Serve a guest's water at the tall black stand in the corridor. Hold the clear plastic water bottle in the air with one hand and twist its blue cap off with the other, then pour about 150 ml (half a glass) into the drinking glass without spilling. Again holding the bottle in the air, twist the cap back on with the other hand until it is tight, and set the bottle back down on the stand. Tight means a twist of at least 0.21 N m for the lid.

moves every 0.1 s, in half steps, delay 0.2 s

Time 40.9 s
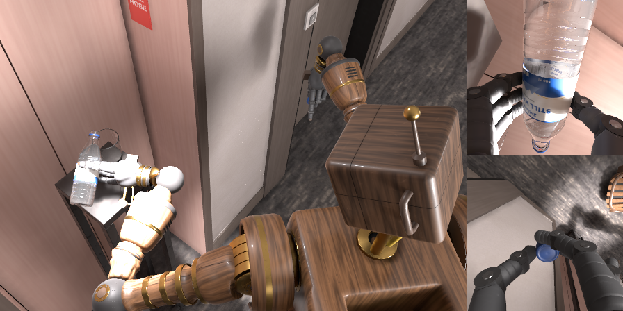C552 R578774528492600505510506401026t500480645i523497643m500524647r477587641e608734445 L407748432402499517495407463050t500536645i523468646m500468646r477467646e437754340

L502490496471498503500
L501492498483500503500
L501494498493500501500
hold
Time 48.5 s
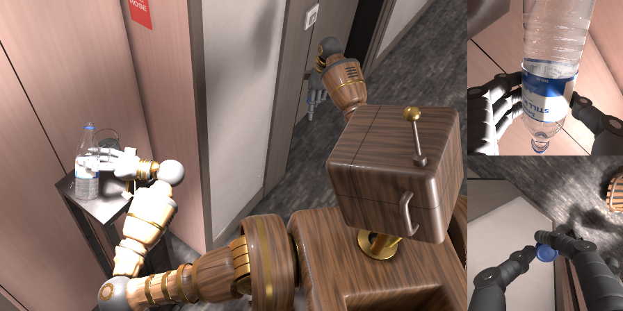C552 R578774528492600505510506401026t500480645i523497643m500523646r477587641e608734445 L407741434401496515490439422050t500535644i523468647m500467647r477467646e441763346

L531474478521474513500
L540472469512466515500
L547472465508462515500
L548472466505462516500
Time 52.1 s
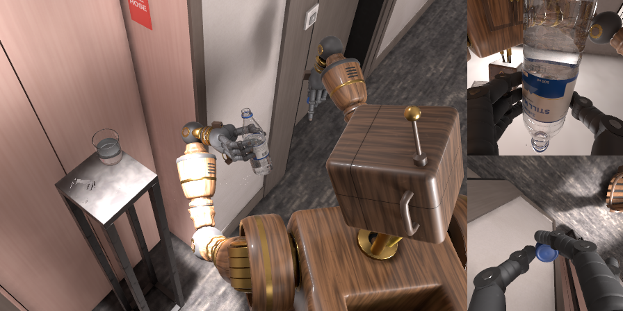C552 R578774528492600505510506401026t500480645i523497643m500523646r477587641e608734445 L524739450582460458549509587050t500535644i523468647m500468647r477467646e491789394

L539580569503466513500
L539580569501466512500
L539582569502466510500
L539582569504468511500
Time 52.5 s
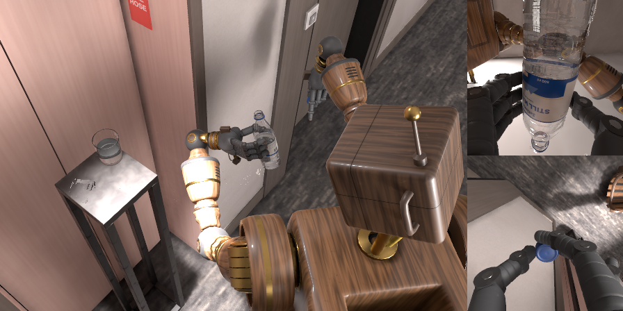C552 R578774528492600505510506401026t500480645i523497643m500523646r477587641e608734445 L534757467593468481524510597050t500535644i523468647m500468647r477467646e496791395

L539580569503468513500
L541580570503468513500
L541580570503468513500
L541578570503466513500
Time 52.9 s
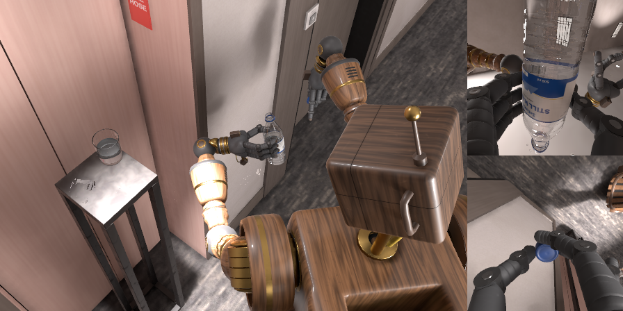C552 R578774528492600505510506401026t500480645i523497643m500523646r477587641e608734445 L543776483597476503499508600050t500535644i523468647m500468647r477467646e502791397

L543578571503466513500
L545576570503466513500
L548572569504466515500
L548566569504468515500
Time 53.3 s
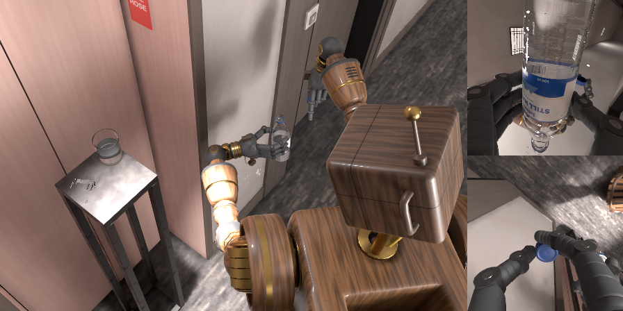C552 R578774528492600505510506401026t500480645i523497643m500523646r477587641e608734445 L552795500595485526474504597050t500535644i523468647m500468647r477467646e510789401

L547556566502468514500
L549546563501468516500
L547536557501472516500
R501498498 L545524554502476514500
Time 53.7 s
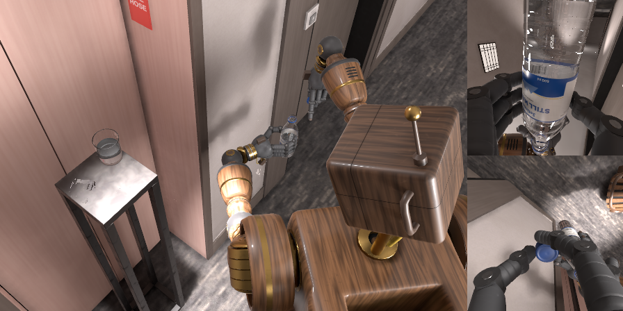C552 R578774528492600505510506401026t500480645i523497643m500523646r477587641e608734445 L563809515588494548452498588050t500535644i523468647m500468647r477467646e518785407

L541516548501478512500
L534510539500480509500
L520504523499488506500
hold
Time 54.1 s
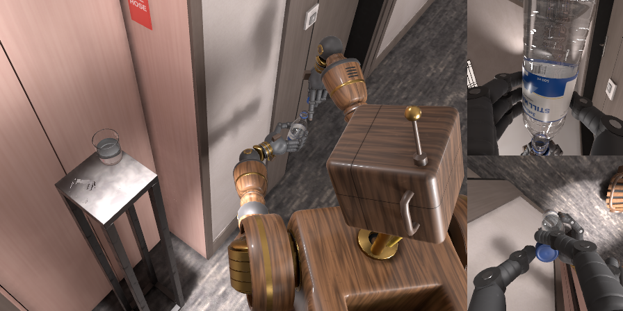C552 R578774528492600505510506401026t500480645i523497643m500523646r477587641e608734445 L573816528577503563437491577050t500535644i523468647m500468647r477467646e525779412

hold
hold
hold
R503518499500500504500
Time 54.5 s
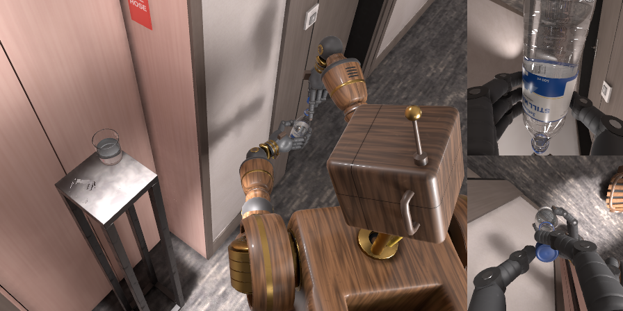C552 R578774528492600505510506401026t500480645i523497643m500523646r477587641e608734445 L574816529576504565436490576050t500535644i523468647m500468647r477467646e526779413

R506536501501500507500
R505540503
R502534501500500504500
R498528499
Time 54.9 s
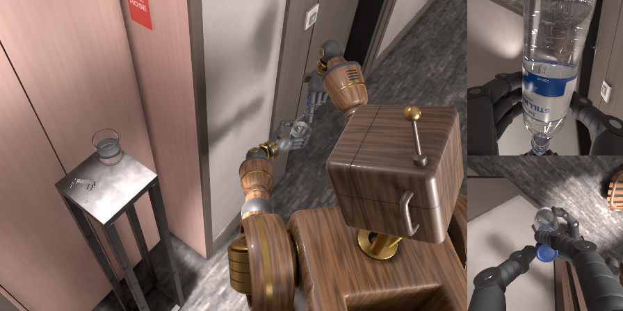C552 R579781529488599505510506401026t500480645i523497643m500523646r477587641e609738445 L574816529576504565436491576050t500535644i523468647m500468647r477467646e526779413

R498522499
R498518499
R498514499
L501498498
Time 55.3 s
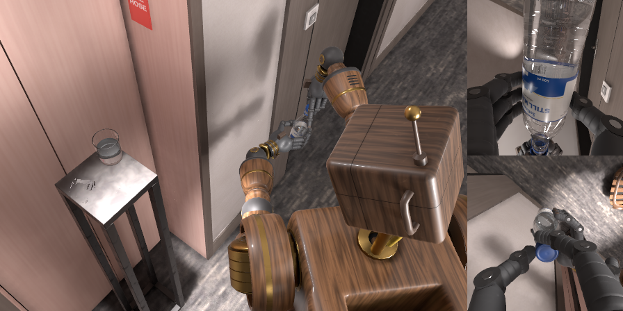C552 R579786529487599505510506401026t500480645i523497643m500523646r477587641e610740444 L574816529576504565436491576050t500535644i523468647m500468647r477467646e526779413

Rt500511497i500499500m500483495
hold
Rt500513496i500497499m500481494
Rt500516494i500496498m500479493
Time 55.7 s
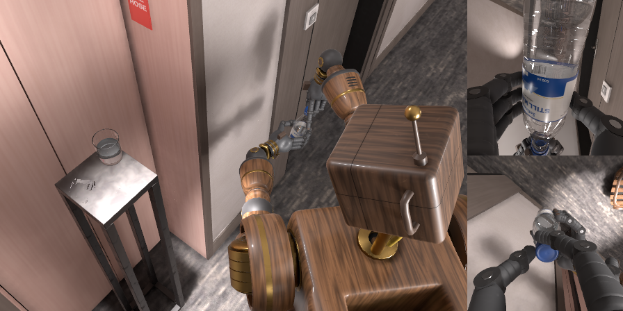C552 R578788529487599505510506401026t500480645i523496643m500523647r477587641e610740444 L574816529576504565436490576050t500535644i523468647m500468647r477467646e526779413

hold
Rt500510497i500502501m500483495
R500498500500504500500t500508497m500484495
R501500498497528501500
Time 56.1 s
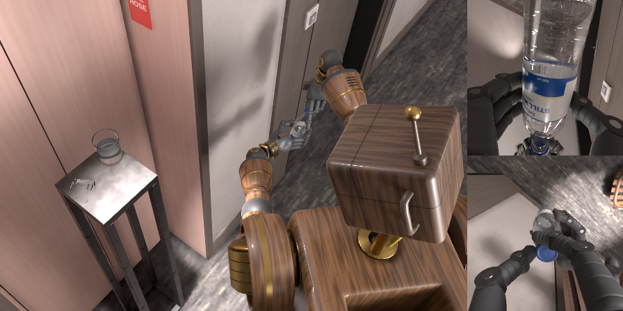C552 R578788529487599505510506401025t500480645i523493641m500523647r477587641e610740444 L574816529576504565436490576050t500535644i523468647m500468647r477467646e526779413

R501502498494554504500t500509497
R501500498491576504500
R503500499489592504500t500511496i500500499m500482494
R501500498488596505500t500515494i500497498m500480493
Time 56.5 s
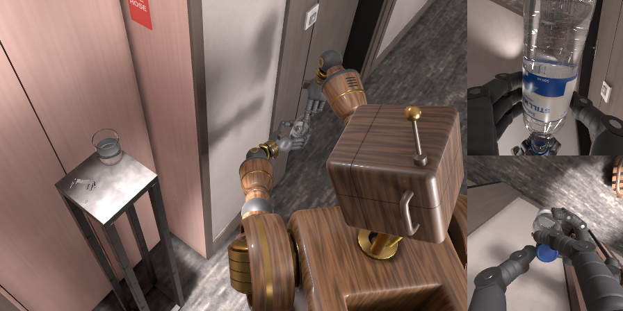C552 R579788529487599505481502402026t500480645i523496643m500523647r477587641e610741444 L574816529576504565436491576050t500535644i523468647m500468647r477467646e526779413

R501500498488598505500t500518493i500495498m500478492
R502500496488598505500t500520492i500494497m500476491
R502500496488598505500t500522491i500494497m500474490
R502500496487598504500
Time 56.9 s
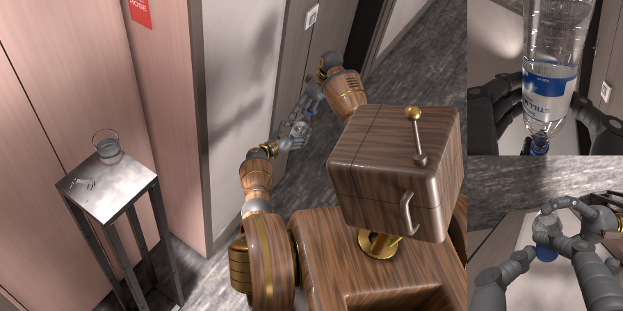C552 R579788529487599505420493441025t500481645i523492641m500523646r477587641e610742444 L574816529576504565436491576050t500535644i523468647m500468647r477467646e526779413

R502500496487598504500t500520491i500499499
R499500497488598505500
R499500497488598505500
R499500497488598505500
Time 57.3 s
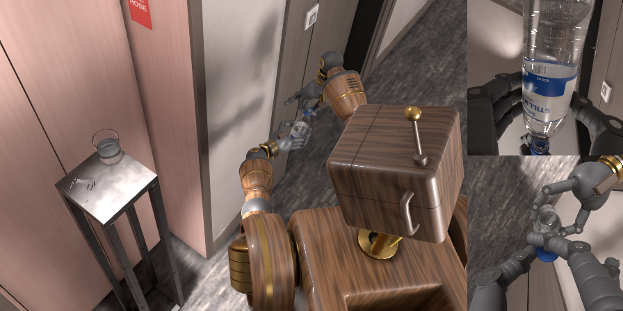C552 R579788529487599505402487513025t500482645i523488638m500524646r477587641e610743444 L574816529576504565436491576050t500535644i523468647m500468647r477467646e526779413

R499500497487598504500
R497498496486598506500
R497498496488598505500
R499500497488598505500
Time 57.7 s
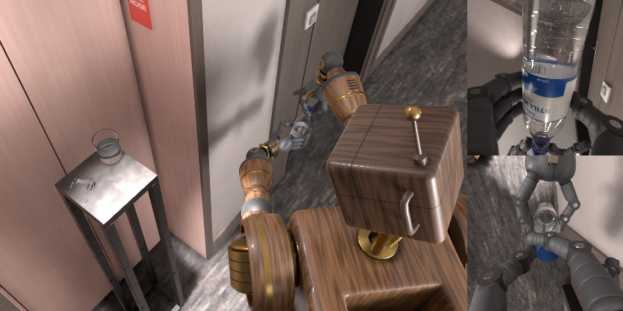C552 R579788528487599505438488578025t500482645i523488638m500524647r477587641e610743444 L574816529576504565436491576050t500535644i523468647m500468647r477467646e526779413

R498500499488598505500
R498498499488598505500
R496498498488598505500
R498500499486598506500m500472489
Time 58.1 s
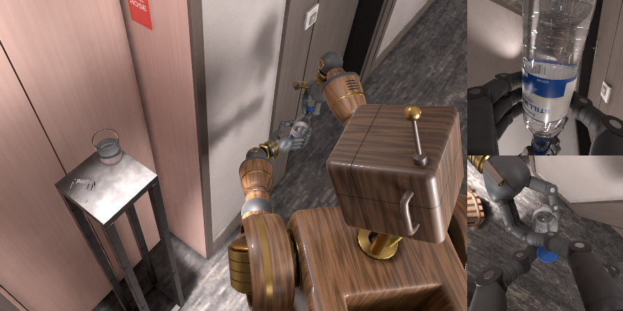C552 R579789528487599505509496599024t500482645i523488638m500524647r477587641e609744443 L574816529576504565436491576050t500535644i523468647m500468647r477467646e526779413

R498500499486598506500
R500498500488594505500
R500500500491582504500
R498500499492572503500
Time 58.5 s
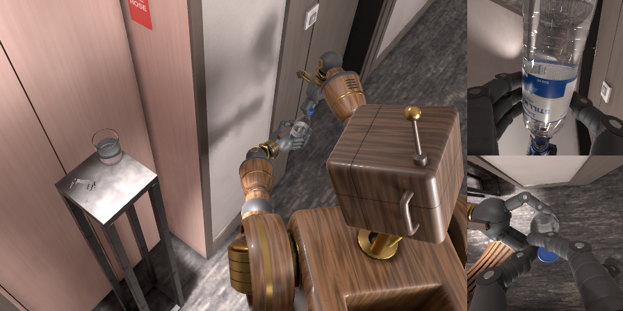C552 R578789528487599505575507566024t500482644i523488638m500524647r477587641e609743444 L574816529576504565436491576049t500535644i523468647m500468647r477467646e526779413

R498498499492566503500t500516493i500502501m500474490
R500498500491564504500t500513495i500504502m500476491 L498496499503500499500
R500500500491564504500t500515494i500502501m500474490
R500500500492560503500t500518492i500499499m500472489
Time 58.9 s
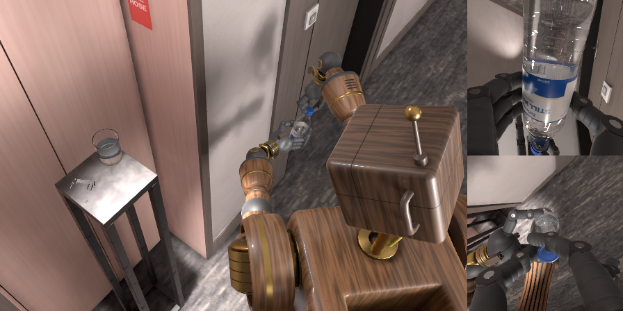C552 R578788529487599506598512517025t500482644i523489639m500525647r477587641e609742444 L574816529577504564436490576050t500535644i523468647m500468647r477467646e526778413

R501500498495538502500t500520492i500497499 L501498498500498500500
Rm500471489
Rt500519492m500472489
hold
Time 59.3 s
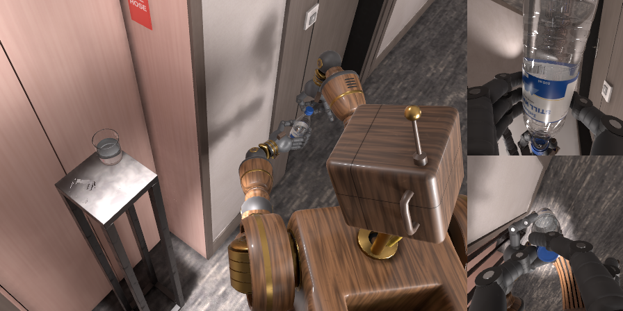C552 R578789529487599505598514483025t500482644i523489639m500525647r477587641e609742444 L574816529577504564436490577050t500535644i523469647m500468647r477467646e526779413

R500498500500504500500
R500498500499514502500
R500498500497524501500
R501500498495530502500 L500498500
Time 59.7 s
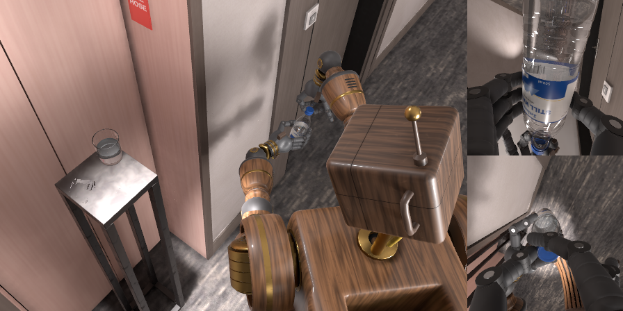C552 R578789529487599505597514481025t500482644i523488639m500525647r477587641e609742444 L574816529577504564436490577050t500535644i523469647m500468647r477467646e526779413

R499498497496530503500
R501498498499520502500 L500498500502496501500
hold
Rt500519492m500470488
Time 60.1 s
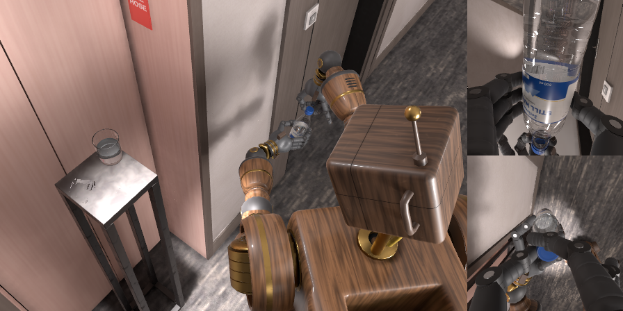C552 R578788529487599505591514461024t500483644i523487638m500524647r477587641e609742444 L574816529576504564436490576050t500536645i523469647m500468647r477468646e526779413

hold
R500498500500500500500t500514494m500477491
Rt500505498m500492498
Rt500499500i500501500m500501500r500501500
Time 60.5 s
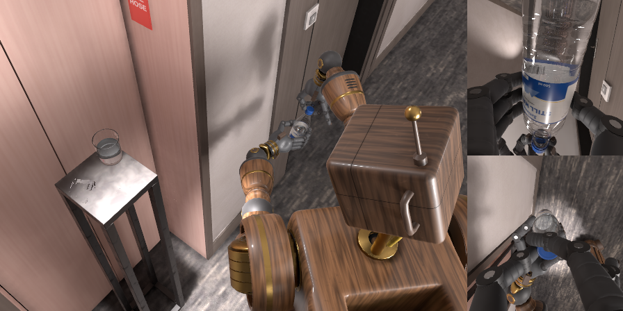C552 R578789529487599505591514461024t500483644i523487638m500525647r477587641e609742444 L574816529576504565436490576050t500536645i523469647m500468647r477468646e526779412

R501498498500500500500t500498500i500502500m500502500
Rt500497500i500504501m500502500
Rt500496500i500505501m500503500r500500501
Rt500487500i500529506m500510499r500507495
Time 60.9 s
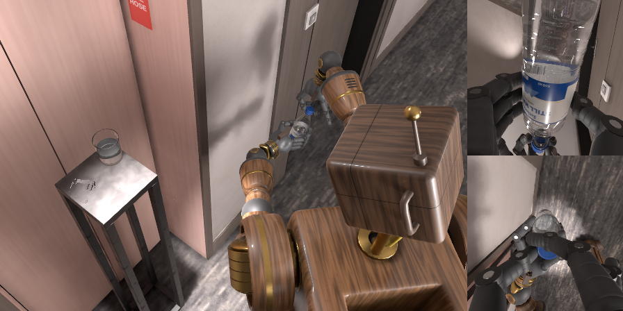C552 R578789529487599505591514461029t500481645i523488638m500527647r477587641e609742444 L574816529576504565435490576050t500536645i523469647m500468647r477468646e526779412

Rt500489500i500535507m500508499r500509493
Rt500493500i500533506m500503499r500506496
Rt500498500i500525503m500497500r500512491
Ri500510502m500495500r500509492
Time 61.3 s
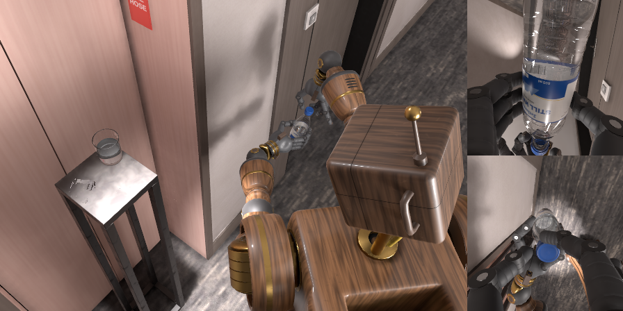C552 R578789529487599505591514461047t500470645i523520645m500535646r477592638e610741444 L574816529576503565435490575050t500536645i523469647m500468647r477468646e526779412

R502498501i500502501m500494500r500506495
R503500504r500504497
R506498505i500498500
R507496504t500498500i500501500m500501500
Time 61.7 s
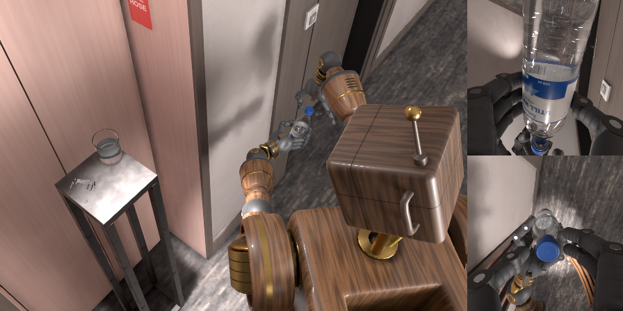C552 R578789530487599505591514461042t500470645i523529646m500529646r477602630e610740444 L574816529576503565435490575050t500536645i523469647m500468647r477468646e526779412

Rr500501499
hold
hold
R501500498
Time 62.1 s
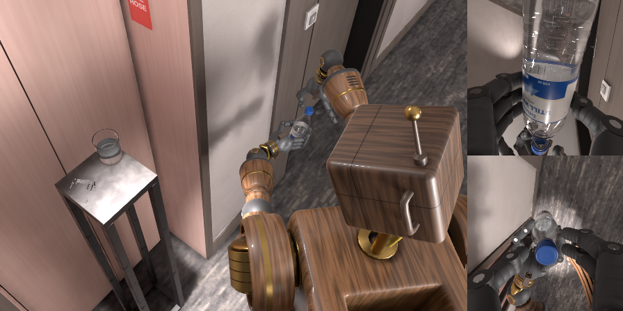C552 R579788530487599505591514461043t500469645i523530646m500530646r477601630e610739445 L574816529576503565435490575050t500536645i523469647m500468647r477468646e526779412

hold
R501498498
Rr500501499
R498498490t500504500i500497500m500497500
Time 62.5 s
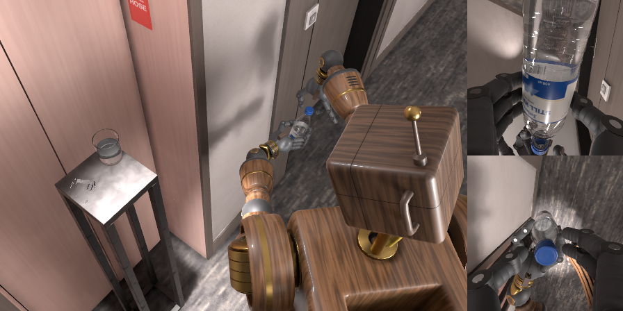C552 R579788530487599505591514461044t500468645i523530646m500530646r477602630e610739445 L574816529576503565435490575050t500536645i523469647m500468647r477468646e526779412

R496498485t500501500i500499500m500499500
R496498489t500505499i500496500m500496500r500501499
Rt500499500i500500501m500500501r500502498
Rt500499500
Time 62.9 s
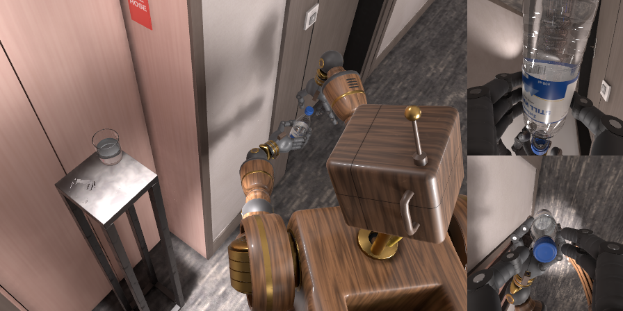C552 R579788529487599505591514461041t500470645i523528646m500529646r477601631e610743444 L574816529576503565435490575050t500536645i523469647m500468647r477468646e526779412

R501498498t500504500i500495500m500495500
hold
Ri500494499m500494499
Rt500504501i500495500m500494500
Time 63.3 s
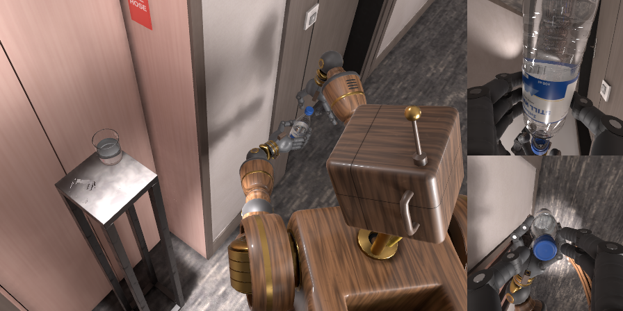C552 R579788528487599505591514461036t500472645i523526647m500526647r477601631e610743444 L574816529576503565435490575050t500536645i523469647m500468647r477468646e526779412

Rt500504500i500495500m500495500
Rt500504500i500495500m500501500
Rt500499500i500495500m500501500
Ri500495500
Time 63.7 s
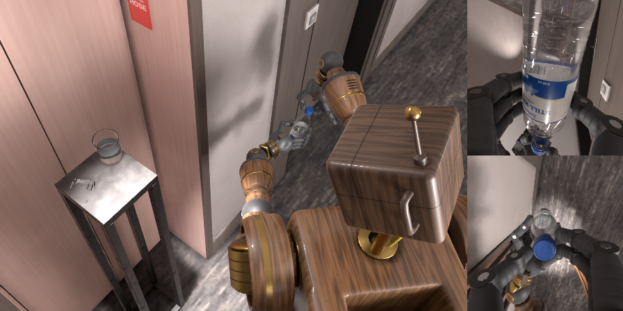C552 R579788528487599505591514461028t500476645i523519647m500522647r477601631e610743444 L574816529576503565435490575050t500536645i523469647m500468647r477468646e526779412

Ri500495500
Ri500495500
Ri500495500
Ri500495500
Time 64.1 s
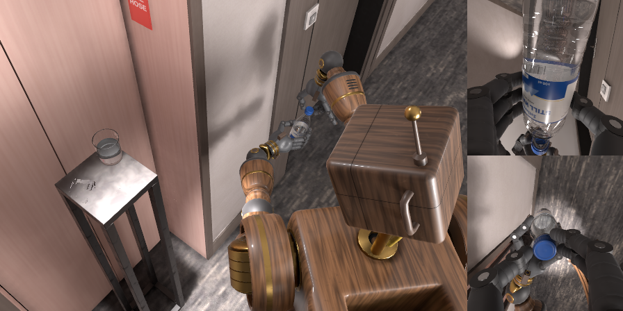C552 R579788528487599505591514461031t500475645i523513647m500523647r477601631e610743444 L574816529576503565435490575050t500536645i523469647m500468647r477468646e526779412

Ri500495500
Ri500494500
Rt500504499i500497499m500496499r500502498
Rt500511497i500493496m500491497r500499501
